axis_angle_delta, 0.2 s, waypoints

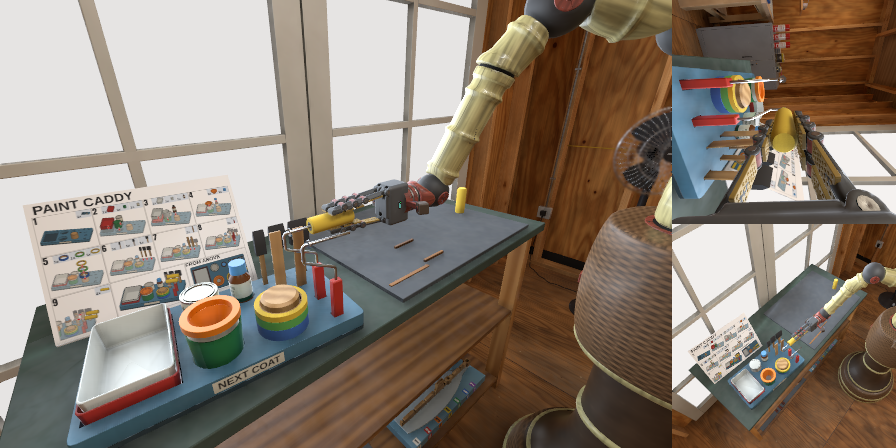R 511 595 1054, 12 99 -4, 1 4 100, 31. Base. Camera 46 945 1278, 74 -55 -38, -61 -79 -4

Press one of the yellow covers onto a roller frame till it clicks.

position: 0.2 2.0 -0.1; rotation: -0.85 0.41 -0.34 0.2; gripper: 0.0
base: 0.0 0.0 0.0
